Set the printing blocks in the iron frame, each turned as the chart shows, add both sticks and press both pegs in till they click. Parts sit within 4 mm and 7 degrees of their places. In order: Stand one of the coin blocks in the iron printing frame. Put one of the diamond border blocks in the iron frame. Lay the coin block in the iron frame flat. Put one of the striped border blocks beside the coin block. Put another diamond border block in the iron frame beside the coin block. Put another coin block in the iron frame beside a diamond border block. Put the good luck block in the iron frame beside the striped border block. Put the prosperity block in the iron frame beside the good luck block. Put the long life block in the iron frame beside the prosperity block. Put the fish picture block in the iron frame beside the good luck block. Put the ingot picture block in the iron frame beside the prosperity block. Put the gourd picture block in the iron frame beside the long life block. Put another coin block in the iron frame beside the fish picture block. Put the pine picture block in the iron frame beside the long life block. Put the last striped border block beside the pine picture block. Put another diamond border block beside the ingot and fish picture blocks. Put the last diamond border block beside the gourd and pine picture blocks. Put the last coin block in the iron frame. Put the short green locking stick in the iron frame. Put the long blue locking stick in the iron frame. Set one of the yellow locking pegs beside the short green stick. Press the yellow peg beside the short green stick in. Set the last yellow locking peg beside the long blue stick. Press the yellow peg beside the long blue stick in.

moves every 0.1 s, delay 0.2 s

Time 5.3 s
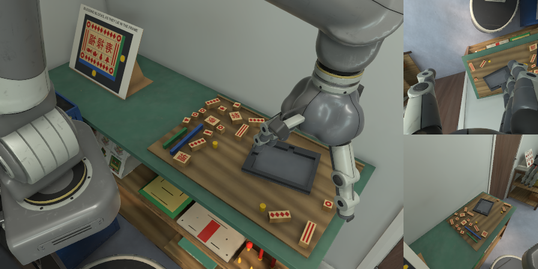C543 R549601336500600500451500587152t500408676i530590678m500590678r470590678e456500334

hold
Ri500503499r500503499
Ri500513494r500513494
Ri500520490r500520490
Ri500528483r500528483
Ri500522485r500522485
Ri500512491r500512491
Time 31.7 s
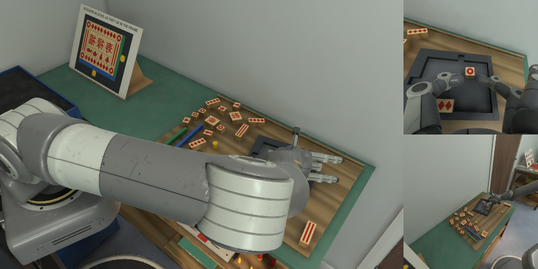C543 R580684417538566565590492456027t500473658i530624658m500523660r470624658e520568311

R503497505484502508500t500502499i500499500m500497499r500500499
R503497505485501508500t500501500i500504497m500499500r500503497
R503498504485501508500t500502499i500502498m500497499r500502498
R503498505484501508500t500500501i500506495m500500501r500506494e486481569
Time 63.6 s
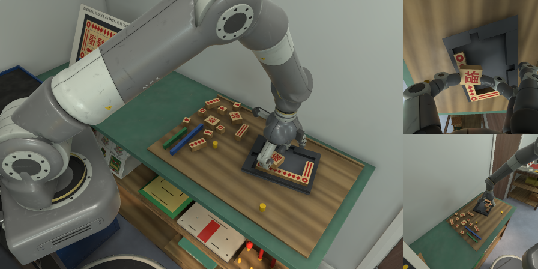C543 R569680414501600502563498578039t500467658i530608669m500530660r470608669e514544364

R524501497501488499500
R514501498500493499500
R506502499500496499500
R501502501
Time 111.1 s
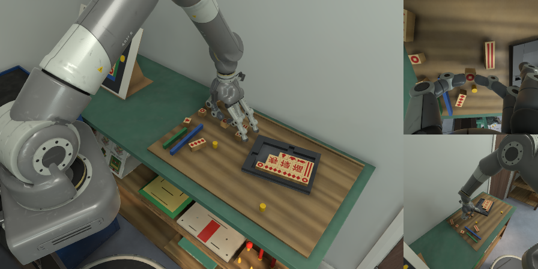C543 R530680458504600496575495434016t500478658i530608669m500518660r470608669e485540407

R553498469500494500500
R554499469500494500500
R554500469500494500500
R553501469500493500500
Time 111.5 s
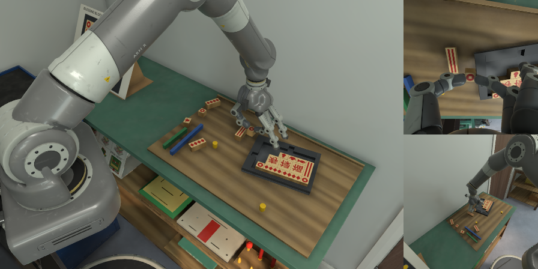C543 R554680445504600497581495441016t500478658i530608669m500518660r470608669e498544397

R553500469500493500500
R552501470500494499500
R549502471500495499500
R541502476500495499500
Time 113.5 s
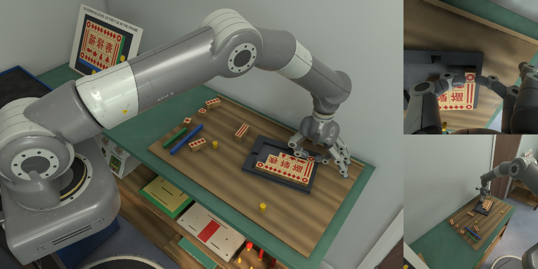C543 R595689421505600497590494456016t500478658i530608669m500518660r470608669e518568383

Rt500498500m500502500
Rt500497500m500503500
Ri500503498m500504500r500503498
Rt500499500i500509494r500510494
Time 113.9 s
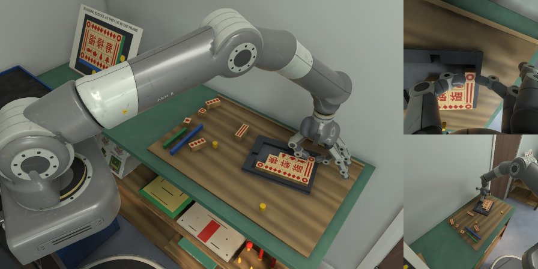C543 R595689421505600497590494456019t500477658i530608669m500519660r470608669e518567383

R500498500i500512492m500501500r500512492
R500492500i500511492r500511492
R499487500i500508494r500506494
R493489503500494500500
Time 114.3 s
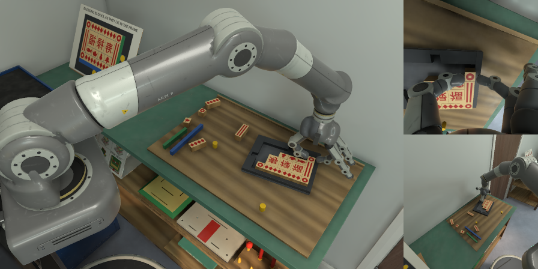C543 R595687421505600497590494456023t500476658i530620661m500522660r470619662e517566383

R485494507500487500500i500503497r500505496e497485494
R474496514500477500500e495480495
R465496518500468501500i500503497r500505496e490476497
R459495521500463501500i500504496r500504496
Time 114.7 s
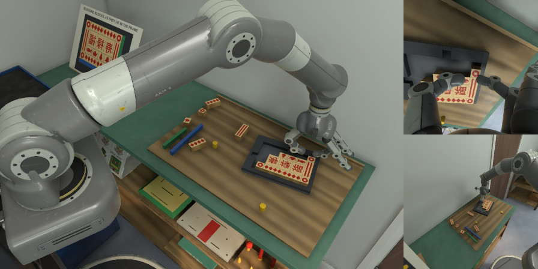C543 R588684424506600499597494475023t500476658i530622660m500522660r470621660e516559381

R458496522500462500500r500502498
R458496522500462500500
R457497521500463501500
R458498521500463501500
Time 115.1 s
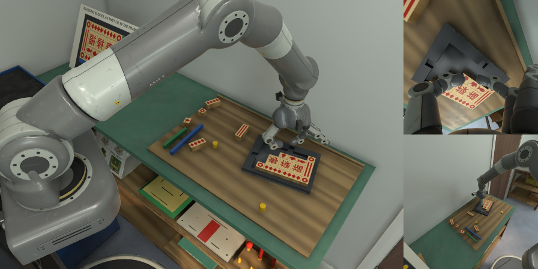C543 R570682434506600502594494534023t500476658i530622660m500522660r470624657e511549381

R458498521500462501500
R458498522500462501500
R457499522499463501500
R458500522500463500500e497497502
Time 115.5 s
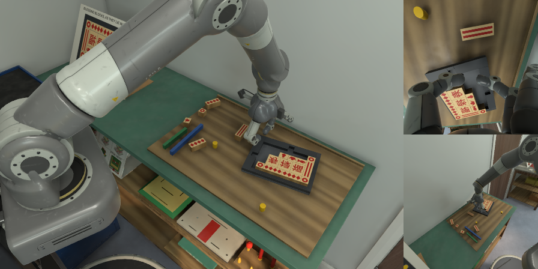C543 R551681443503600505559494581023t500476658i530622660m500522660r470625657e508544381

R458500522500462500500
R458501521500462501500
R458502522500463501500i500505496
R458503522500463500500
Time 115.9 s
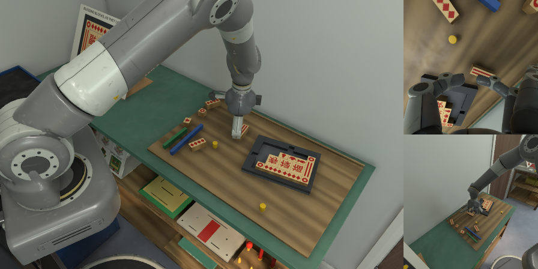C543 R531681453500600505504495600023t500476658i530622660m500522660r470625657e506543383

R458502522500462500500i500503497
R458502521500462500500
R458503522500463500500
R459504521500464501500
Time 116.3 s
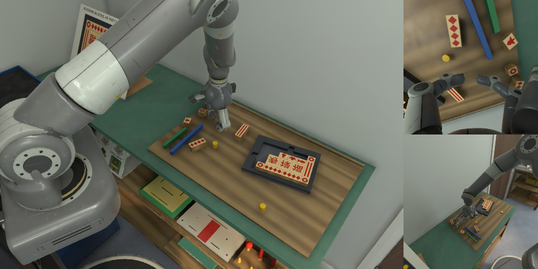C543 R512682462498600505447495585023t500476658i530625656m500522660r470625657e504544389

R461504520500465501500
R468504517500471500500e497510514
R475504513500478500500e498510512
R483502509500485500500i500499501
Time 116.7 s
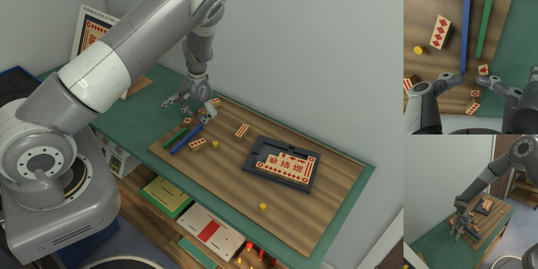C543 R495684471495600502412495547023t500476658i530625656m500522660r470625657e502548396

R490502505500491500500
R495502503500496500500
R499503501
hold
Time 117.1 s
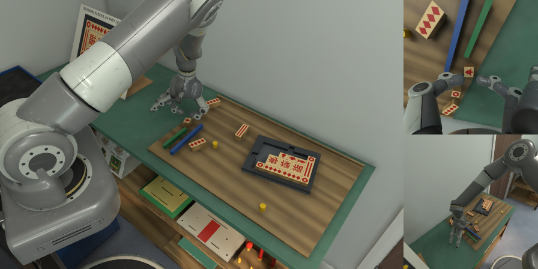C543 R490685474495600501405495531023t500476658i530624657m500522660r470625657e501550399

hold
hold
R502502499
R503504498
R502507498
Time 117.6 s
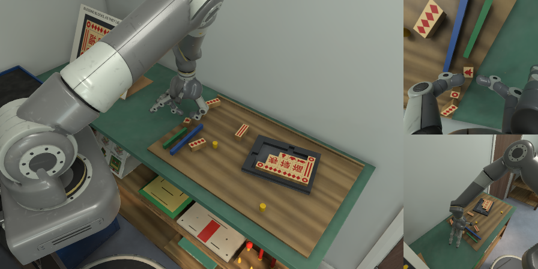C543 R490686474495600501405495532023t500476658i530624657m500522660r470625657e501551399

R500509499
R500510500
R500508500t500504500m500495500
R500505500t500505500
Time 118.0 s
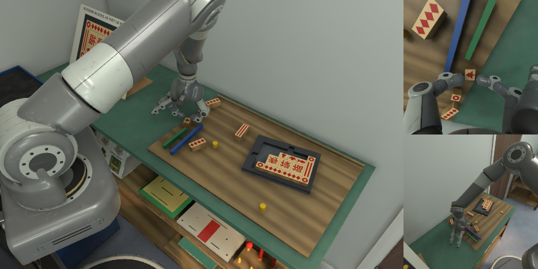C543 R491689473495600501405495532023t500476658i530624657m500522660r470625657e501553400

Rt500505500m500494500
Rt500499500m500499500
Rt500501499i500498502m500496498r500498502
Ri500493506m500496497r500493506
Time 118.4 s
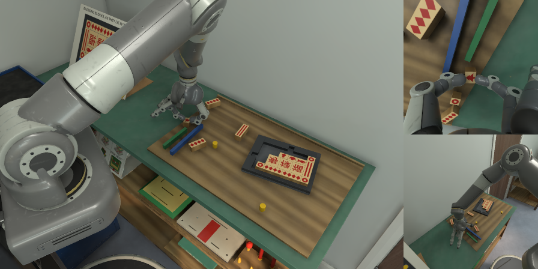C543 R491691473495600501405495532017t500478658i530624657m500518661r470625657e502554401

R500501500t500502499m500495498
R500500500i500493505r500493505
R500496500i500494504m500496499r500494505
R500491500i500494504r500493505
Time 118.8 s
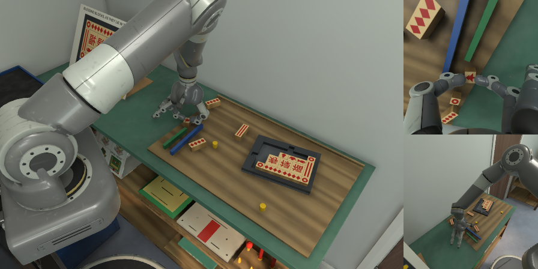C543 R491691473495600501405495532016t500478658i530617663m500517660r470618663e502554401

R500484500i500493505r500494504
R501480499500501500500r500499501
R508481494500506501500r500498501
R519484488500512501500
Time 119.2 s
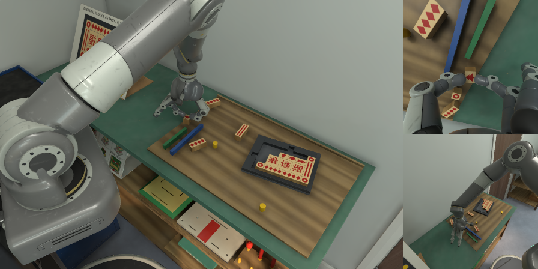C543 R491685473495600502405495532016t500478658i530610668m500517660r470611668e501550399

R535490480500522500500r500500499
R547495472500531500500r500498501
R553498467500535500500e513494471
R556498467500535500500
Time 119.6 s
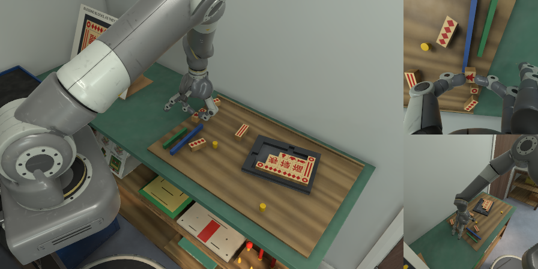C543 R505680465496600503421495561016t500478658i530608669m500517660r470610668e503544390

R556499467500536500500
R555500467500536500500
R555500466500536500500
R556500466500536500500
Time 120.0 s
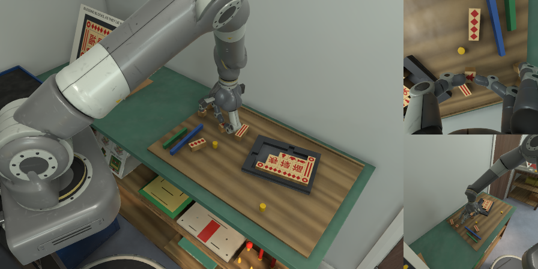C543 R530680450498600505465494594016t500478658i530608669m500517660r470608669e508543378

R554502468500535500500
R550503470499533500500
R542502474499528499500
R533502480500521499500
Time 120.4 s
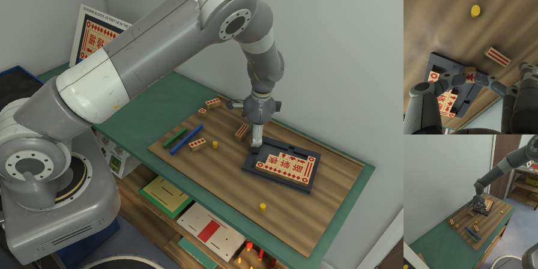C543 R554680436500600505520495598016t500478658i530608669m500517660r470608669e512545372

R522501487500514499500
R514501492500509499500
R506502497
R501503499
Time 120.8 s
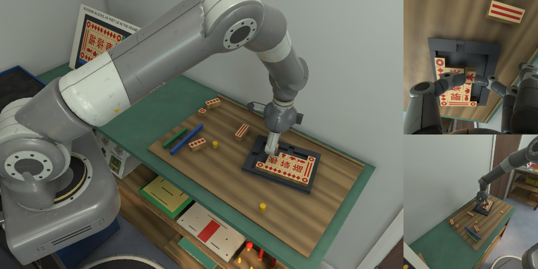C543 R565681430502600505543495590016t500478658i530608669m500517660r470608669e514547370

R500502500
R500501500500500500500
hold
hold
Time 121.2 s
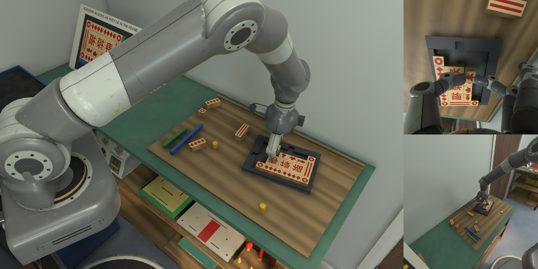C543 R566682429502600505544495590016t500478658i530608669m500517660r470608669e514548371

R500506500
R499512501
R500513501
R500510500
R500507497
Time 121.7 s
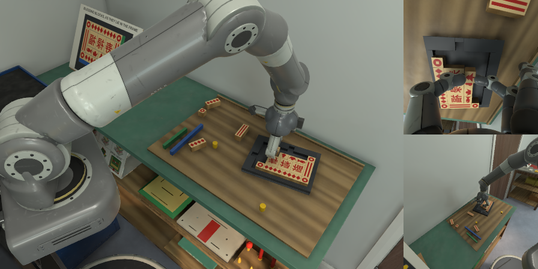C543 R566686430502600505544495590016t500478658i530608669m500517660r470608669e515551372

R501503497m500498499
R501500498t500501500m500499500
Rt500499500m500501500
R500499500t500497500m500502500
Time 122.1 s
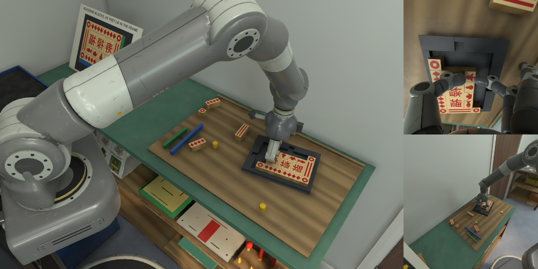C543 R566688429502600505544495590016t500478658i530608669m500517661r470608669e516552371

Rt500496500m500503500
Rt500498500i500505496m500504500r500505496
Ri500511493r500511492
R500499500t500501500i500513491r500513491
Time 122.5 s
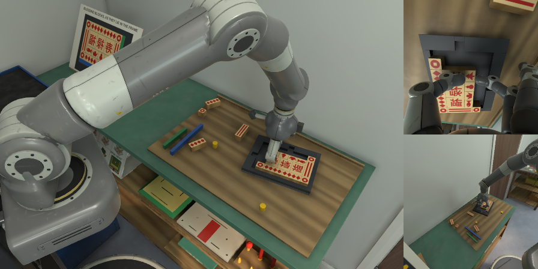C543 R566688429502600505544495590021t500476658i530608669m500519661r470608669e516552371

R500494500i500510492e500498496
R499490500500499500500i500506495m500500499r500506495
R497490503500495500500i500504497r500503497
R493493509500488500500
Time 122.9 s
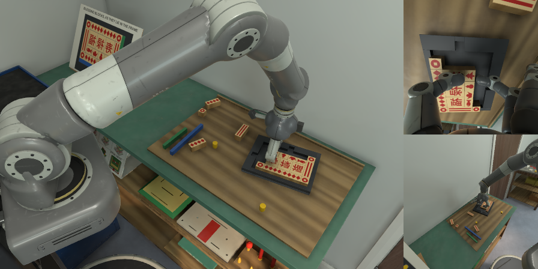C543 R566686429503600505543494590023t500476658i530621660m500522661r470622660e515550370

R487494517500477500500i500501499r500505496
R481493523500468500500
R479494526500464500500i500502498r500504496
R479497527499463500500r500501499
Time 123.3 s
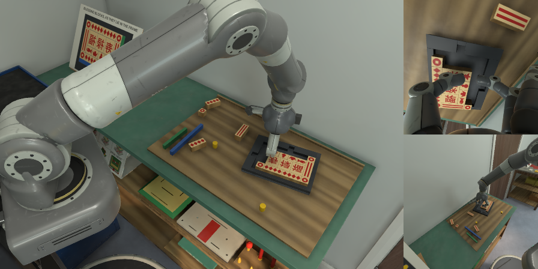C543 R562683434501600506518494598022t500476658i530623659m500521660r470623659e515549371

R479500528499463500500
R478501528500463501500i500503497
R479503527500464501500
R480505525500466500500
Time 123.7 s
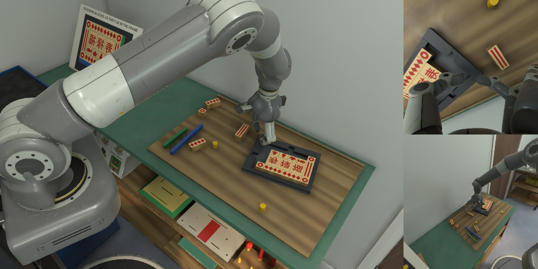C543 R552682446498600505461495592022t500476658i530622659m500521660r470625657e515552375

R483507521500472500500
R487506517501478500500e502511508
R491505511501485500500e502508504
R495503506500491500500e501505503
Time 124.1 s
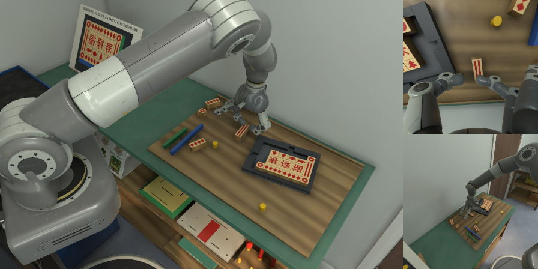C543 R543684456496600503423495563022t500476658i530622659m500521660r470625657e515557381

R498503503500496500500
R500503501
hold
hold
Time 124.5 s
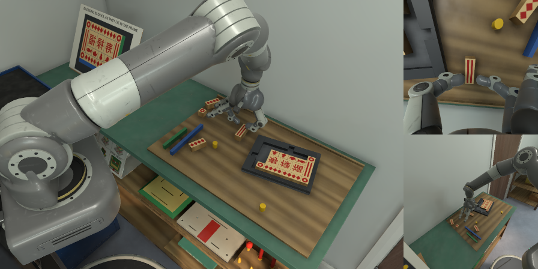C543 R541686459495600503415495553022t500476658i530622659m500521660r470625657e515559382

hold
R500507500
R500513500
R500513500
